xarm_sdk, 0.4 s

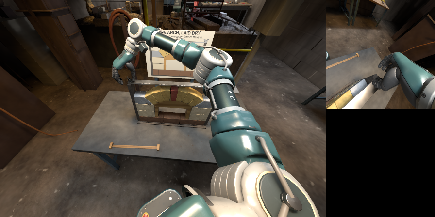R 626 -104 361, 0 0 -100, 8 100 0, 42, tips 17 15 125, 21 72 126, 4 72 125, -13 72 122, -27 75 110. Base. Camera 123 -42 681, 58 -32 -75, -48 -88 0
arm.set_servo_cartesian([625.9, -103.6, 361.4, 179.8, -0.1, 175.6])
arm.set_gripper_position(370)
arm.move_thumb(17.2, 15.5, 124.8)
arm.move_index(20.9, 72.4, 125.5)
arm.move_middle(3.8, 72.0, 124.9)
arm.move_ring(-13.0, 72.5, 122.1)
arm.move_little(-27.2, 74.5, 109.6)
base.move(0.0, 0.0, 0.0)

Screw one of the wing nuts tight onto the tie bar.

arm.set_servo_cartesian([628.1, -116.3, 361.5, 179.9, -0.1, 175.5])
arm.set_gripper_position(286)
arm.move_thumb(17.1, 24.5, 123.9)
arm.move_middle(3.8, 71.3, 124.9)
arm.move_little(-28.0, 74.0, 109.5)
base.move(-0.1, 0.0, 0.0)
